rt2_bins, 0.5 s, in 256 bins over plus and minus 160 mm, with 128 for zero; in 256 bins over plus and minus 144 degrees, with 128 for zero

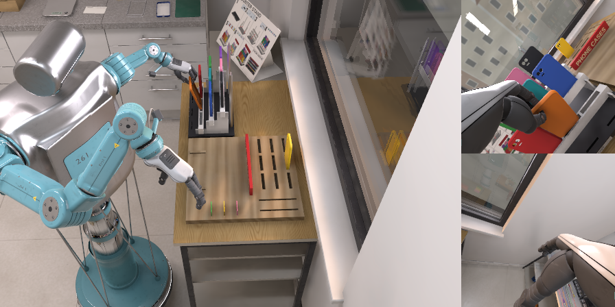R 538 -73 607, 0 0 -100, 100 0 0, 96, tips 15 -12 123, 21 106 124, 4 106 125. L -8 664 203, 16 24 -96, -86 -43 -26, 0, tips 17 -44 121, 21 -57 123, 4 -54 123. Base. Camera 989 -552 1466, -36 56 -75, 84 54 0

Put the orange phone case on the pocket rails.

0 128 128 128 128 128 128 0 128 128 128 128 128 128 128 128 128 145 133 128 124 134 128 255 128 128 128 128 128 128 128 128 128 128 128 128
